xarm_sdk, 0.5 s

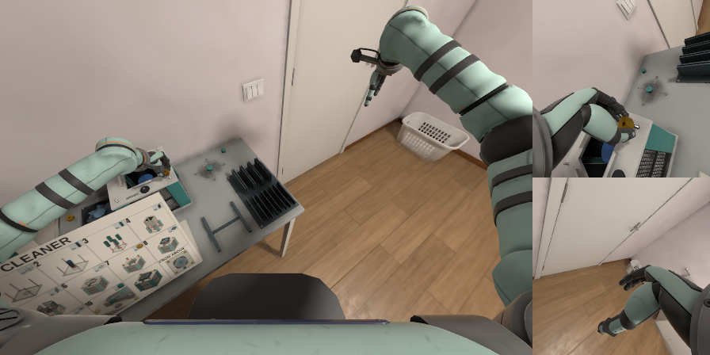R 620 -321 407, -4 0 -100, 84 -54 -3, 69, tips 12 -2 104, 18 80 105, 3 80 105. L 480 348 213, 0 0 -100, -100 -6 0, 18, tips 12 -23 105, 18 -53 105, 4 -53 105. Base. Head 0 52. Camera 77 1 706, 61 0 -79, 0 -100 0
right.set_servo_cartesian([619.9, -321.3, 407.5, -178.2, 1.1, 57.2])
right.set_gripper_position(723)
right.move_thumb(12.1, -1.5, 104.0)
right.move_index(17.9, 79.7, 105.3)
right.move_middle(3.3, 79.6, 105.3)
left.set_servo_cartesian([479.6, 347.9, 213.3, 179.9, -0.1, -86.4])
left.set_gripper_position(191)
left.move_thumb(11.8, -22.6, 104.6)
left.move_index(17.8, -53.2, 104.8)
left.move_middle(3.6, -53.4, 105.2)
base.move(0.0, 0.0, 0.0)
head.move(0.0, 51.5)

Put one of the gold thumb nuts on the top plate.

right.set_servo_cartesian([619.8, -321.4, 407.6, -178.1, 1.1, 57.2])
right.set_gripper_position(724)
right.move_thumb(12.2, -2.0, 104.2)
right.move_index(18.0, 80.4, 105.3)
right.move_middle(3.3, 80.2, 105.3)
left.set_servo_cartesian([482.3, 347.4, 202.0, 179.9, -0.1, -86.4])
left.set_gripper_position(30)
left.move_thumb(11.7, -34.5, 101.6)
left.move_index(17.5, -48.3, 103.5)
left.move_middle(3.8, -46.9, 102.8)
base.move(0.1, 0.0, 0.0)
head.move(-0.1, 51.4)
